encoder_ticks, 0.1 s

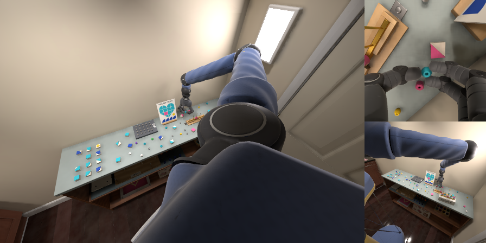R joints 72 84 -105 86 -56 -3 89, 520 -835 34, 1 -5 -100, 100 6 1, 8, tips 0 -18 158, 15 16 160, -15 10 160. Torso joints 915. Base. Head -58 48. Camera 97 -80 879, 35 -57 -75, -85 -52 0
2868,3006,849,3028,1412,2014,3060,8,0,-18,158,15,16,160,-15,10,160,915,0,0,2048,1382,2594

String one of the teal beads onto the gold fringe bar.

2876,3055,874,3108,1373,2000,3189,6,0,-16,158,15,14,159,-15,9,160,915,0,0,2048,1383,2594
